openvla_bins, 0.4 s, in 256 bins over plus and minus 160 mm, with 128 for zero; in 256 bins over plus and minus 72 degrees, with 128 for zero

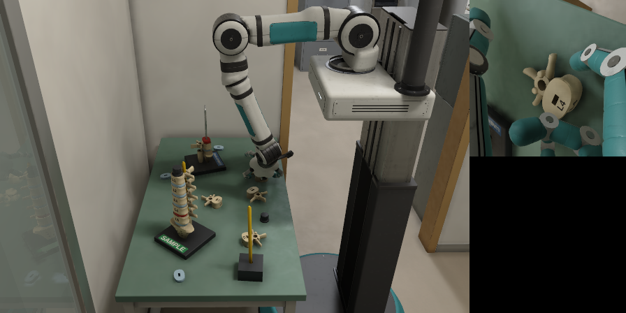R 104 58 1668, -3 30 95, -55 79 -26, 92, tips 0 -93 146, 47 -15 147, -12 -16 95, -29 40 146, -86 -28 147. Base. Camera 1679, 0 -86 -51

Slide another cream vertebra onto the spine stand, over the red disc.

128 134 132 128 128 128 150 128 128 128 128 128 128 128 128 128 128 128 128 128 128 128 128 128 128
